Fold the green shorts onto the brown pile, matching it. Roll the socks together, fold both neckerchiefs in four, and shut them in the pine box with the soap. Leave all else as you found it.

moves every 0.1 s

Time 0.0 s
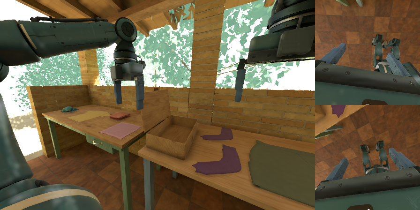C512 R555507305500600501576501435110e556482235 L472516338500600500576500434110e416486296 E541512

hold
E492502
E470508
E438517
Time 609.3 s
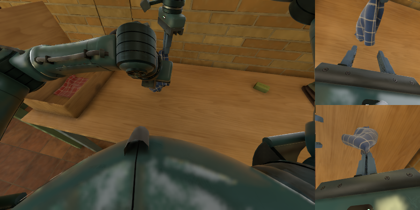C552 R503550365491600504465493594003e568501317 L496559333513575565598500480055e415534306 E492552

R500500500500506500500 L507493503503500500500
hold
L501499500501500500500
hold
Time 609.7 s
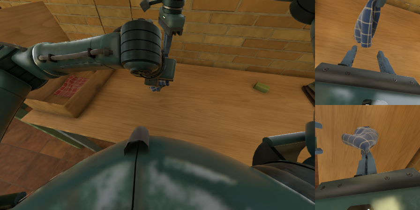C552 R503550365491600504469493595003e568501317 L497557333513573567598500480055e417532307 E492552

hold
hold
hold
hold
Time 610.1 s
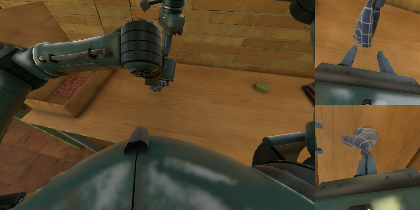C552 R503550365491600504469493595003e568501317 L497557333513573567598500480055e417532307 E492552

hold
hold
hold
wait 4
L502503502501498501500
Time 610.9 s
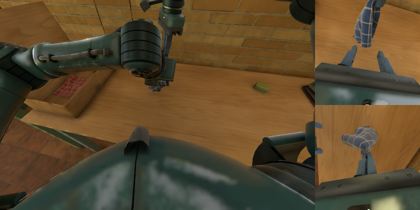C552 R503550365491600504469493595003e568501317 L497557333513573567598500480055e417532307 E492552

L504506505503496503500
R500500500 L505511508505494506500
L505514510506492507500
L504515512506491508500e525491504
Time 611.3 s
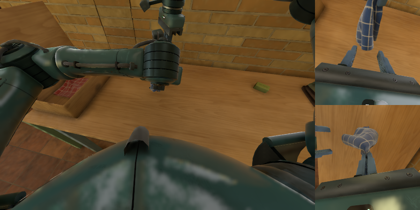C552 R503550365491600504469493595003e568501317 L499563337500569573599510491055e424532308 E492552

L502514514506491508500e522485503
L501514515505493506500e515492502
L500514516504496503500e509500501
L498515517502497502500
